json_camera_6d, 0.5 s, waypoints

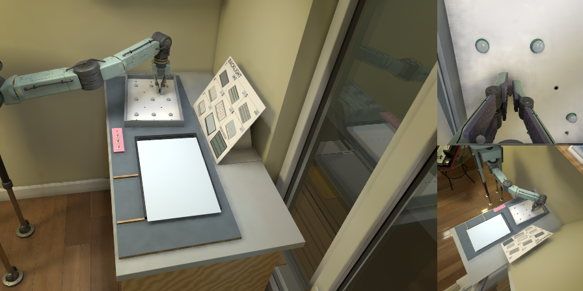R -285 -270 1658, -14 77 63, -97 1 -23, 7. Base. Camera 913, 13 -77 -63
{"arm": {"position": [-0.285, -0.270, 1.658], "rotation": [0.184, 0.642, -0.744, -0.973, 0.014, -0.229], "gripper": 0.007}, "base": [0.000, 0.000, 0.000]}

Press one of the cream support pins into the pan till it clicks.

{"arm": {"position": [-0.285, -0.272, 1.657], "rotation": [0.184, 0.643, -0.744, -0.974, 0.015, -0.228], "gripper": 0.018}, "base": [0.000, 0.000, 0.000]}
